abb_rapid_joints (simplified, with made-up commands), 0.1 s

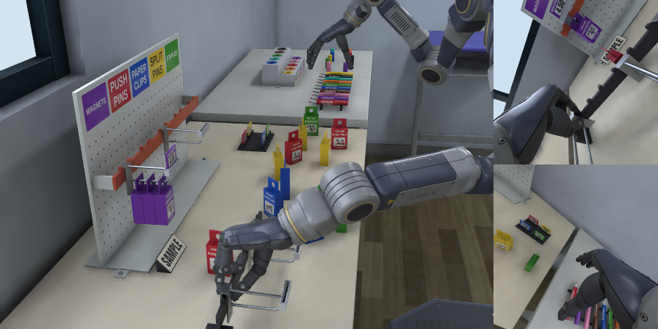R joints 66 46 -50 114 42 -98 10, 462 -322 983, 0 0 -100, 100 0 0, 96, tips 15 -12 123, 21 106 124, 4 106 125, -13 107 122, -28 104 102. L joints 81 56 -62 56 76 -38 -58, 530 652 873, 31 33 -89, -95 11 -29, 0, tips 15 -36 124, 16 -58 125, 6 -44 64, -10 -41 57, -21 -40 52. Torso joints 569. Base. Camera 335 1330 1388, 21 -89 -40, -98 -22 -3
T_ROB_R: MoveAbsJ [65.5,45.9,-49.9,113.5,41.8,-98.4,10.4], v10, fine, tool0;
T_ROB_R: g_MoveTo 96.0;
T_ROB_R: Set_thumb [15.0,-12.0,123.1];
T_ROB_R: Set_index [21.1,105.6,124.2];
T_ROB_R: Set_middle [3.9,106.3,125.3];
T_ROB_R: Set_ring [-12.5,106.7,121.6];
T_ROB_R: Set_little [-28.2,104.3,102.2];
T_ROB_L: MoveAbsJ [81.3,56.2,-62.1,56.2,75.6,-38.4,-58.3], v10, fine, tool0;
T_ROB_L: g_MoveTo 0.3;
T_ROB_L: Set_thumb [15.4,-35.9,124.2];
T_ROB_L: Set_index [15.8,-58.1,125.5];
T_ROB_L: Set_middle [6.4,-44.1,63.5];
T_ROB_L: Set_ring [-10.1,-41.2,56.9];
T_ROB_L: Set_little [-21.2,-40.4,51.9];
Set_torso [568.8];
Set_base [0.0,0.0,0.0];

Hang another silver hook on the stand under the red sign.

T_ROB_R: MoveAbsJ [65.6,45.8,-49.9,113.5,41.7,-98.3,10.3], v10, fine, tool0;
T_ROB_L: MoveAbsJ [83.0,59.0,-63.5,59.6,74.9,-40.6,-53.7], v200, fine, tool0;
T_ROB_L: g_MoveTo 0.0;
T_ROB_L: Set_thumb [16.2,-50.7,118.9];
T_ROB_L: Set_index [18.6,-42.3,119.4];
T_ROB_L: Set_middle [6.3,-45.1,62.3];
T_ROB_L: Set_ring [-10.4,-41.4,56.3];
T_ROB_L: Set_little [-21.1,-41.4,51.0];
